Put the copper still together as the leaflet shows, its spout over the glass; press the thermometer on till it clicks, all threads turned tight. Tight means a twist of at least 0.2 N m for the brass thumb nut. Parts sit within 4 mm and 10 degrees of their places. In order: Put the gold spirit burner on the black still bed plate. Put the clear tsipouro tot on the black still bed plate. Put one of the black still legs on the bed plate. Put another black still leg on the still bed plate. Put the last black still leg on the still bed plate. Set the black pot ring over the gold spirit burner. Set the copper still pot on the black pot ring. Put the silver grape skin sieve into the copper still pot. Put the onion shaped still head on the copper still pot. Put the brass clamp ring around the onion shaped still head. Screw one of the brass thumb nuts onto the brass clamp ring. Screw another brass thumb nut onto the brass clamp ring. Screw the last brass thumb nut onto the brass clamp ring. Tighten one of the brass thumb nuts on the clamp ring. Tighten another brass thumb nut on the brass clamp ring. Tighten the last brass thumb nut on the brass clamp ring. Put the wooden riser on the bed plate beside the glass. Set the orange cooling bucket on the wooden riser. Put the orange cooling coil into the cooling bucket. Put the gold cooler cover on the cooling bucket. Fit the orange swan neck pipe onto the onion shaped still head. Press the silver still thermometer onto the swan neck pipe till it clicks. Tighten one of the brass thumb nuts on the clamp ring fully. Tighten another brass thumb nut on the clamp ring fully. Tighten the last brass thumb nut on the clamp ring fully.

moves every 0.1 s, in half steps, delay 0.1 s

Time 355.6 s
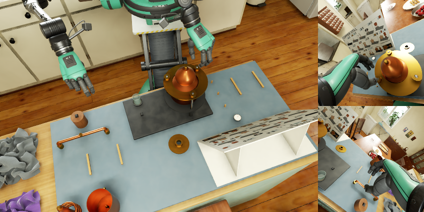C558 R427667374506599486545485412036t515521624i524573625m506572625r490540566l479539559e365638470 L527670402499600500433499575031t515476624i524430625m506430625r491460566l479461560e593618448

L502512514500466500500e470460497
L502512512500470500500e474468497
L502508510502478500500e480476500
L502506506502486500500e486484500
hold
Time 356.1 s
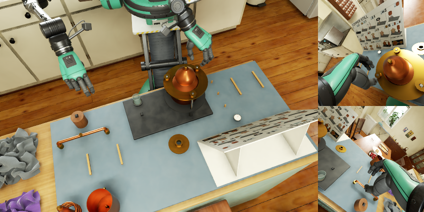C558 R427667374506599486545485412036t515521624i524573625m506572625r490540566l479539559e365638470 L528673405499600500416499554031t515476624i524430625m506430625r491460566l479461560e586608447

L500498500500498500500
hold
hold
hold
L500508500
L500518500
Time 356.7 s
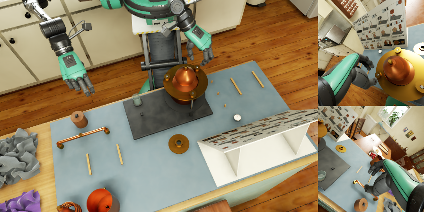C558 R427667374506599486545485412036t515521624i524573625m506572625r490540566l479539559e365638470 L528673405499600500415499552031t515476624i524430625m506430625r491460566l479461560e585607447

L500530502
L500536502
L500534500
L500528500
L500522500
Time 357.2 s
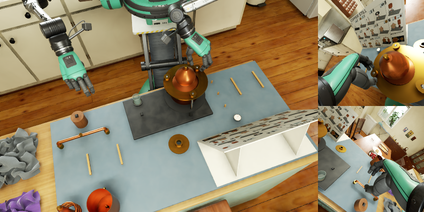C558 R427667374506599486545485412036t515521624i524573625m506572625r490540566l479539559e365638470 L528682405500600500415499553031t515476624i524430625m506430625r491460566l479461560e584610445

L500514500
L502506502
hold
hold
hold
Lt500494500i500504500m500505500
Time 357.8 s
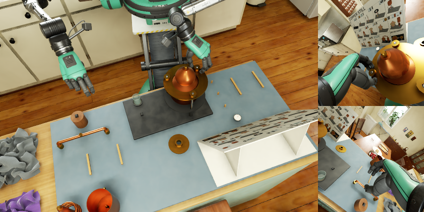C558 R427667374506599486545485412036t515521624i524573625m506572625r490540566l479539559e365638470 L528684405499600500415499553031t515476624i524430625m506430625r491460566l479461560e584612444

hold
Lt500494500i500504500
Lt500495500i500504500m500505500
Lt500501500i500504500
Lt500498499i499500500m500501500
Lt501488497i499504499m500504498r499500498l500500499
L498500500t502476492i499508497m500508496r500500497l500500497
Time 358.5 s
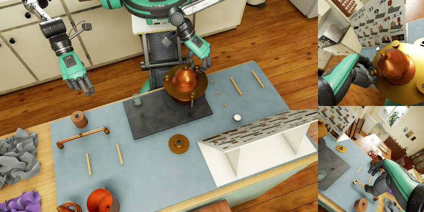C558 R427667374506599486545485412036t515521624i524573625m506572625r490540566l479539559e365638470 L528684405499600500415499553021t515472625i524435625m506436626r491460566l479461560e584612444

Lt503470488i499513495m499512494l501500497
Lt503472489i498513496r500500497
L502498498498526500500m499513494r500500497l501499498e518494516
L502498498500570500500m500513495l500500498
L502498498500600500500i498513496m501512495r500500497l500500498e577512562
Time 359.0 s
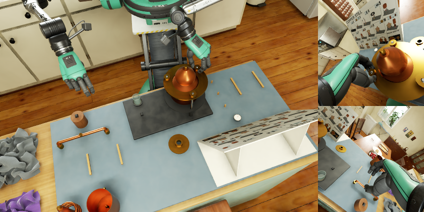C558 R427667374507599486545485412036t515521624i524573625m506572625r490540566l479539559e365638470 L528684405500600500424500565017t516469624i523436625m505437624r490460562l479460556e585611445

L502500498498610500500t500473489r500500497l500500498
L500498498498586500500
L498498498498542500500t495473489i499514495m500510496r500499497l500499498
hold
hold
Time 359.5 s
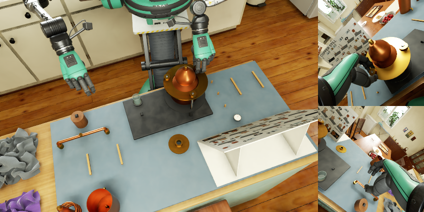C558 R427666374506599486545485412036t515521624i524573625m506572625r490540566l479539559e365638470 L529684406500600500482500598016t521469624i524435625m505440624r491460558l479460553e603617459

Lt493473489m500507496r499499499l500499499
Lt496486496i499507498m500504498r500499500
Lt501500500i499500500m500501500r500500501l500500501
Lt501501500i500499500m500499500r500501501l500501501
Lt501501500i500498500m501499500
Lt500501500i500498500m501498500
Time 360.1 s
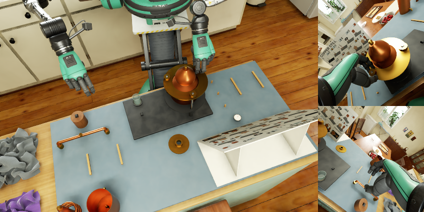C558 R427667374506599486545485412036t515521624i524573625m506572625r490540566l479539559e365638470 L529684406500600500482500598019t521471625i524434625m505439625r490459558l478459553e603617459

Lt500502499i500497500m500498499
Lt498504500i500497500m500495500r500500502l500500502
L500500500t496504500i500499500m501494500r500500504l500500503
Lr500501504l500500503
Lt497501500r500500502l500500503
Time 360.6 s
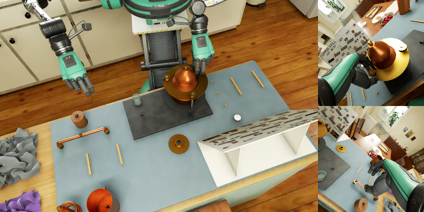C558 R427667374506599486545485412036t515521624i524573625m506572625r490540566l479539559e365638470 L528684405500600499482500598028t519475624i524431625m505432625r490460560l478460554e603617459

Lt498500500m500500501r500500502
Lr500500502
Lr500500502l501500501
Lr500500503l501501502
Lr500500502l501501502
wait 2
L498500502502476500500e480484482
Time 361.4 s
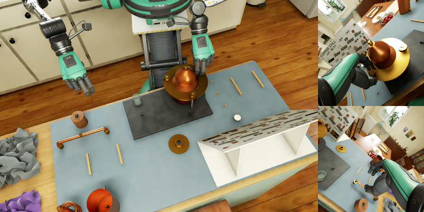C558 R427667374506599486545485412036t515521624i524573625m506572625r490540566l479539559e365638470 L528684405500600500482500598030t515476625i524431625m506431626r490460566l479461559e603617459

L498500502502432502500
L498500500500400500500e417468428
L498498500500390498500
L498498500500414498500
L498500502500458500500
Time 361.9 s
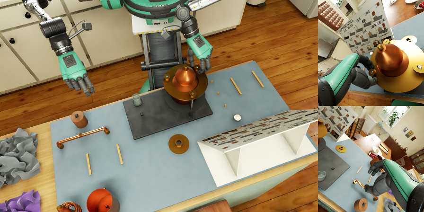C558 R427667374506599486545485412036t515521624i524573625m506572625r490540566l479539559e365638470 L528684405499600500426500567030t515476625i524431625m506431626r490460566l479461559e588612447

L502500502
hold
Lt500494500i500504500m500506500
hold
Li500505500m500506500
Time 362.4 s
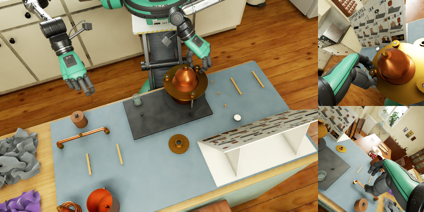C558 R427667374506599486545485412036t515521624i524573625m506572625r490540566l479539559e365638470 L528684406499600500415499553028t515475625i524432625m506432626r490460566l479461559e584612444

Lt499495500i499500500m500501499
Lt500495498i499502499m500504498
Lt501485495i499507498m500508496r500499498l500500498
Lt502476490i499513496m500513494r500500497
Lt503473490i498514496m499515494l501500497
L500498500500512500500t502477492i498512497m499513495r500500497
L500498500500534500500t501483494i498509497m499510496r500500497l501499498e520494518
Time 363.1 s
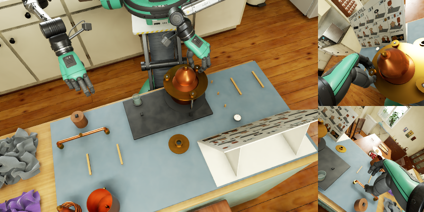C558 R427667374506599486545485412036t515521624i524573625m506572625r490540566l479539559e365638470 L528684406499600500415500553018t516469624i524435625m506436625r490460563l479461557e584612444

L500498500500550500500i499509497r500500497l500500498
L500498500500556500500t500481493i499510497r500500497l500500498
L500500498500568500500t499478492i499512497m501510496l500500498
L498500498500590500500t497476491i498513496m501511496r500499498l500499498e571524563
L498498498498580500500t496475490i498514495m501510496r500499498l500499498
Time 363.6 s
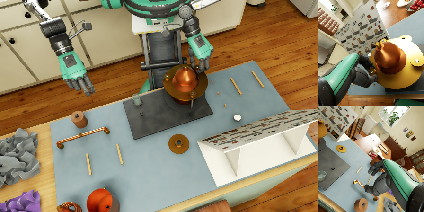C558 R427667374507599486545485412036t515521624i524573625m506572625r490540566l479539559e365638470 L528684406500600501448499585017t520469624i524435625m505439624r491460559l479460554e594614451

L496498498498542500500t495475490
Lt493475490i499515495m500508496r499499499l500499499
hold
hold
Lt496487496i499507498m501504498
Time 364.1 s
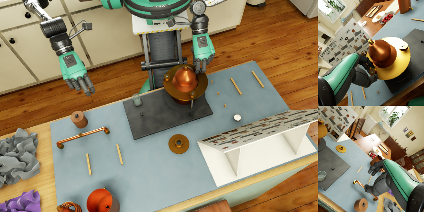C558 R427667374506599486545485412036t515521624i524573625m506572625r490540566l479539559e365638470 L529684406500600500482500598016t521468624i524435625m505441624r490459557l478459552e603617459

Lt501500500i499500500m501500500r501500500
Lt501501500i499499500m501499500
Lt500502500i499498500m500498500
Lt500501500i499498500
Lt500502500i500497500m500499499
Lt500503500m500498499
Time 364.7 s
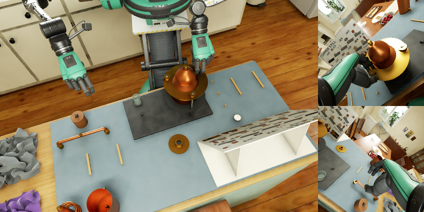C558 R427667374506599486545485412036t515521624i524573625m506572625r490540566l479539559e365638470 L528684405500600500482500598022t522471624i523433625m504437625r491459557l478459552e603617459

Li500499500m501498499
Li500501500
Li500501500
hold
hold
L500500500500454502500
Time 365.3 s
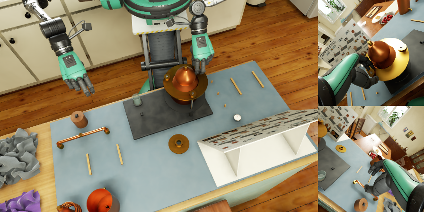C558 R427667374506599486545485412036t515521624i524573625m506572625r490540566l479539559e365638470 L528684405500600500482500598026t522474624i523432625m505434624r491459557l478459552e602617459

L500500500500408502500m499500500e425466432
L498500500500392500500t498501500m500498501r499501502l500502502
L496498500500396498500t496501500i500499500m501497501r499501506l500501502
L498500502502434498500t495501500m501497501l501502504e447490463
Lt496501500l501501505
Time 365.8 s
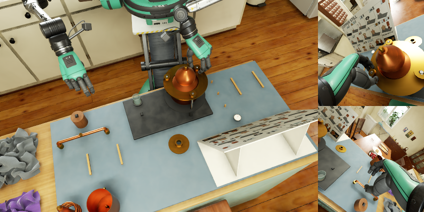C558 R427667374506599486545485412036t515521624i524573625m506572625r490540566l479539559e365638470 L528684405499600500421500561028t520475624i523432625m505433625r490460559l478460553e587612445

L502498502500496500500r500500502
Lt498498500i500502500m500502500r500500503l500500504
Lt499496500i500504500m500504500r500500503
Lt499496500i500504500m500505500
Lt500496500i500505500m500505500
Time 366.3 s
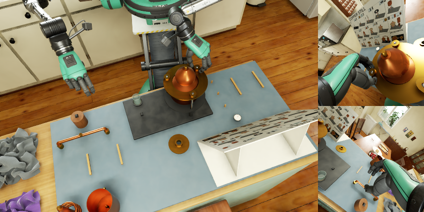C558 R427667374506599486545485412036t515521624i524573625m506572625r490540566l479539559e365638470 L528684406499600500415500553026t515474624i523432625m506433625r490460565l479461559e584611444

Lt500496500i500499500m501500500
hold
Lt500495499i500504499m500503499
L500500500t501486495i499510497m499510496r500500497l500500498
Lt502476491i498515496m499515494l501500497
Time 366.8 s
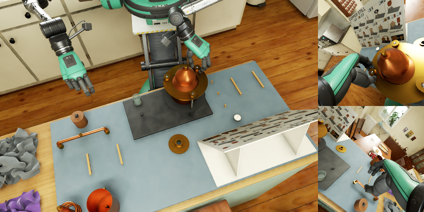C558 R427667374506599486545485412036t515521624i524573625m506572625r490540566l479539559e365638470 L528684406500600500415500553020t515469624i524434625m506434625r490460566l479461560e584611444

Lt503475490i498515496m499515494r500500497
L500498500500504500500t503475490r500500497l501499497
L500498500500524500500t503474490r500500497
L500500500500544500500r500500497l500500498
L500500500500552500500r500500497l500500498
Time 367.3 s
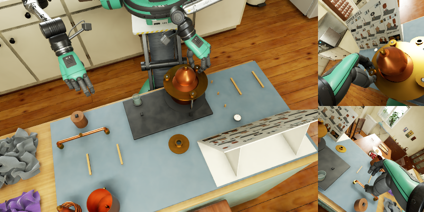C558 R427667374507599486545485412036t515521624i524573625m506572625r490540566l479539559e365638470 L528684406500600500422500563017t516468624i524436625m505438625r490460561l479460555e585611445

L500500498500558500500
L498500498500578500500t498475490i497515495m501510496r500499497l500499498e563520551
L498500498498592500500
L498498498498564500500t493476490l500499498e551520551
hold
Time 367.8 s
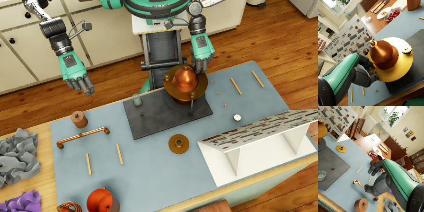C558 R427667374506599486545485412036t515521624i524573625m506572625r490540566l479539559e365638470 L529684406500600500477500597015t524467623i523435626m505440624r490459557l479459552e601616457

Lt488476490r500499499l500499499
L494498500500502500500
L496498500t486476490i499515495r499498499
L500500500i499513495m501512494
Lt494483494i499509497m501510496r500499500
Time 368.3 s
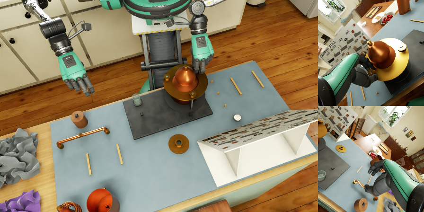C558 R427667374507599486545485412036t515521624i524573625m506572625r490540566l479539559e365638470 L528684405500600500482500598015t521467624i523438625m505437625r490458556l478458551e602617459

Lt497494498i499502499m500504498r500501500
Lt501500500i499499500m499500500r501501500
Lt500501500i499498500m500499500
Lt499502500i500498500m500498500
Lt499502500i500498500m500498500
Lt498505500i500495500m500495500r500500502l500501501
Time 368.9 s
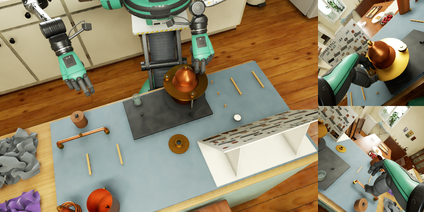C558 R427667374506599486545485412036t515521624i524573625m506572625r490540566l479539559e365638470 L528684405500600500482500598020t523470624i523435625m505435625r491458556l478458551e602617459

Lt495506500i500496500m501495500r499500504l500500503
Lt494504500m501497500r499501503l500501504
Li501499500m501499500r500501506
Lt497500500i501500500l501503504
Lr500500504l501502503
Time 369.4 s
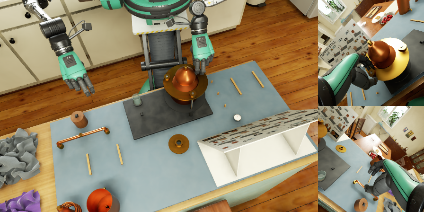C558 R427667374506599486545485412036t515521624i524573625m506572625r490540566l479539559e365638470 L528684405500600500482500598030t517475624i523431625m506430625r490460562l478460555e603617459

Ll501501503
Lr500500502
Lr500500502
L500500500500492502500l500500501
L500500500500454502500
L500500500502412500500e429466435
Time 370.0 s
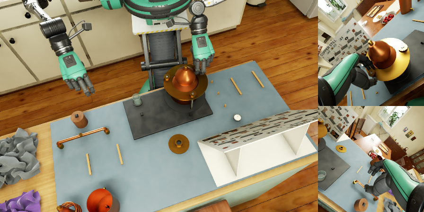C558 R427667374506599486545485412036t515521624i524573625m506572625r490540566l479539559e365638470 L528684405499600500475500597030t516475624i524431625m506430625r490460566l479461559e602617459

L498498500502394500500
L496498500500398498500
L498500502500434498500
hold
hold
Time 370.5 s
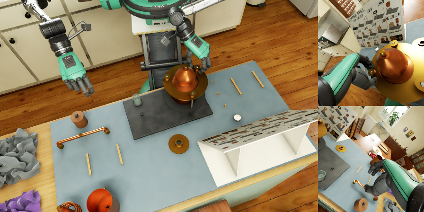C558 R426667374507599486545485412036t515521624i524573625m506572625r490540566l479539559e365638470 L528684405499600500415500553030t516475624i524431625m506430625r490460566l479461559e585612444

Lt499499500i500502500m500503500
Lt499496500i500504500m500505500
Li500504500
Li500504500m500505500
Lt500497500i500499500m500502500
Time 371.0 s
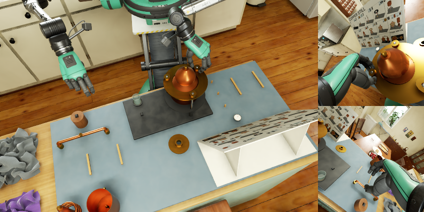C558 R427667374506599486545485412036t515521624i524573625m506572625r490540566l479539559e365638470 L528684405499600500415500553023t515472624i524434625m506435625r490460566l479461559e585612444

Li500499500m501500500
Lt500501500i500501500m500501499
Lt501491498i499507499m500506498r500500499l500500499
Lt502481494i498512497m499512496r500500497l501500497
Lt503474490i498515495m499515494
L498500500500504500500t502482494i499510497m500510496r500500497l501499497
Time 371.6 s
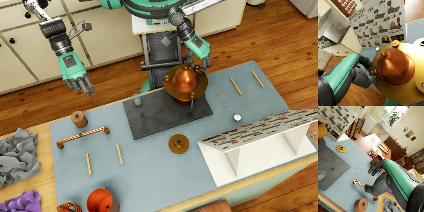C558 R427667374506599486545485412036t515521624i524573625m506572625r490540566l479539559e365638470 L528684405499600500415500553018t515470624i524436625m506437625r490460564l479461558e585612444

L498500500500522500500t502483494i499509497m500509496r500500497l501500497
L500498500500542500500t502482494i498509497e528494525
L500498500500554500500t502480493i498511497m500511495r500500497l500500498
L498500498500560500500t500477491i498513496m500511495r500500497l500500498
L498500498500578500500t499476491m500511495
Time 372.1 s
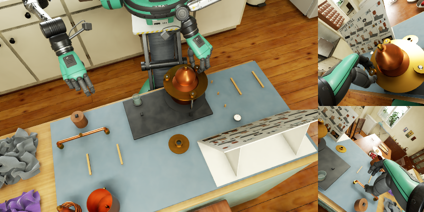C558 R427667374506599486545485412036t515521624i524573625m506572625r490540566l479539559e365638470 L528684406500600501437500577017t519469624i524435625m505439625r491460560l479461554e590612448

L498498498498592502500t496476491i498514495r499499497l500499498e573528569
L498498498498564500500t494477491
L496498500498524500500
Lt488478491r500499499l500499499
hold
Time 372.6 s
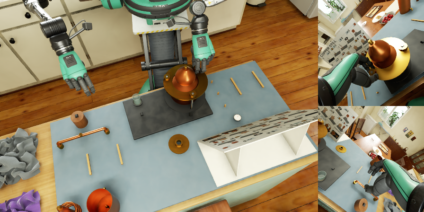C558 R427667374506599486545485412036t515521624i524573625m506572625r490540566l479539559e365638470 L529684406500600500482500598014t524467623i523435625m504440624r490459557l479460551e602617459

Lt494484495i499511497m501507497
Lt496494498i500503499m501502499
Lt500501500i500499500m500501500r500501500l500501501
Li500497500m500500499
Lt501502500i500497500m500500499
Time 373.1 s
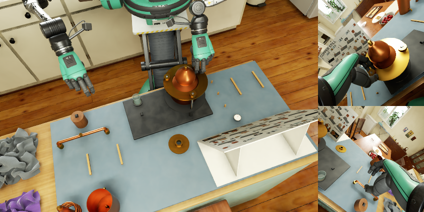C558 R427667374506599486545485412036t515521624i524573625m506572625r490540566l479539559e365638470 L528684405500600500482500598017t524469623i524435625m504438625r490459557l478460551e603617459

Lt500502500i500497500m500499499
L500500500t500503500i500497500m500498500
Li500499500
Lm500499500
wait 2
L500500500502454500500t497502500i500499500m501498500r500501502l501500502
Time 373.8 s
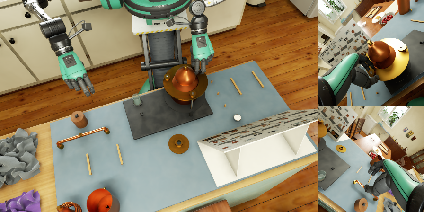C558 R427667374506599486545485412036t515521624i524573625m506572625r490540566l479539559e365638470 L528684405500600500482500598024t524472623i524432625m504435624r490459557l478460552e603617459

L500500500502408502500t494503501m502497501r500499505l501501505e425472430
L498500500500392500500t493503501m502497501r500500505
L496498500500396498500t494502501r500500503e417484436
L498498502500434498500r500500502l500500502
Lm500499500r500500502l500500502
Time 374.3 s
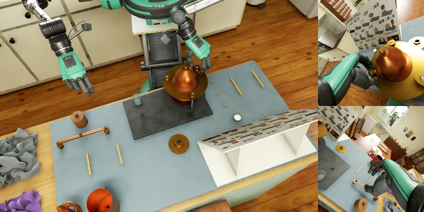C558 R426667374506599486545485412036t515521624i524573625m506572625r490540566l479539559e365638470 L528684405499600500418500557029t517475624i524431625m506432625r490460562l479461556e587612445

L504498502500496500500t499500500
L502500502t499496500i500501501m500503500r500500503l500500502
Lt499494500i500504501m500505500
Li500504500m500505500
Lt500495500i500507500m500505500
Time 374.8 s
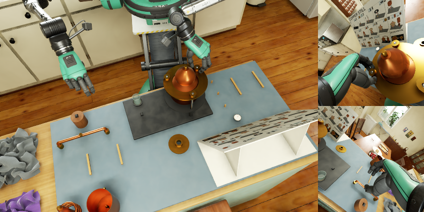C558 R427667374506599486545485412036t515521624i524573625m506572625r490540566l479539559e365638470 L528684406499600500415500553023t515472625i524433626m506434625r490460566l478461559e584612444

Lt500498500i500502500m501500500
Lt502480494i498511497m500510496r500500499l501500499
Lt505461481i497520492m499519490r500500497l501500497
Lt506458477i496523490m499521489
L500498500500504500500t505463481i497520492m499518491r500500497
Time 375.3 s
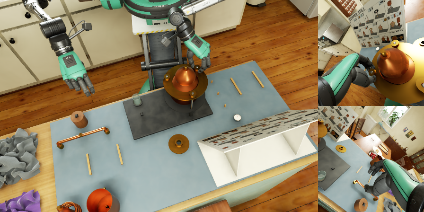C558 R427667374506599486545485412036t515521624i524573625m506572625r490540566l479539559e365638470 L528684406499600500415500553017t514468624i524436626m506437625r490459564l479461558e584612443

L500498500500522500500t506463482i496521492m499520491r500500497l501500498
L500498498500544500500t507462481i497522492l501499498
L500498498500554500500t506459478i496524491m499521490r500500497l500499498
L500498498498560500500t505455473i496526488m499522488r500500497l500500498e545502539
L498500498500578500500t504451469i494529487m501522488l500500498
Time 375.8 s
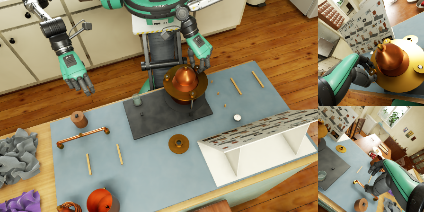C558 R427667374506599486545485412036t515521624i524573625m506572625r490540566l479539559e365638470 L528684406499600500437500578014t518467624i525437626m502440624r490460560l479460554e590613447

L500498498500590500500t502460479i495522491m503518490
L498498496498564502500t497486495i498508498m499507497r500500501l500499500
L496498496498526500500t495501500i499500500m499499500l500500501
Lt494502500i501500500m499496501
L494498498t494502500i500499499m499496500
